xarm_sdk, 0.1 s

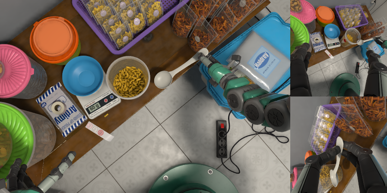R 703 -238 219, 80 9 -59, -43 -59 -69, 0, tips 0 -3 142, 12 10 148, -12 9 148. L 565 312 497, 56 -33 -76, -18 -94 28, 126, tips 0 75 145, 12 -74 147, -12 -74 147. Camera 558 45 1117, 10 -3 -99, -39 -92 0
right.set_servo_cartesian([703.4, -238.1, 219.2, -130.5, -25.7, -63.0])
right.set_gripper_position(0)
right.move_thumb(0.0, -2.9, 141.7)
right.move_index(11.5, 10.3, 147.6)
right.move_middle(-11.5, 9.3, 147.9)
left.set_servo_cartesian([565.0, 312.3, 496.6, 159.6, -36.0, 1.7])
left.set_gripper_position(850)
left.move_thumb(0.0, 75.2, 145.4)
left.move_index(11.5, -74.1, 146.5)
left.move_middle(-11.5, -74.1, 146.5)

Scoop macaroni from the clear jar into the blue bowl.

right.set_servo_cartesian([709.5, -228.9, 269.9, -128.2, -32.3, -58.6])
right.move_thumb(0.0, 11.0, 134.7)
right.move_index(11.5, -14.4, 133.9)
right.move_middle(-11.5, -13.6, 135.1)
left.set_servo_cartesian([564.9, 312.5, 496.6, 159.7, -36.0, 1.7])
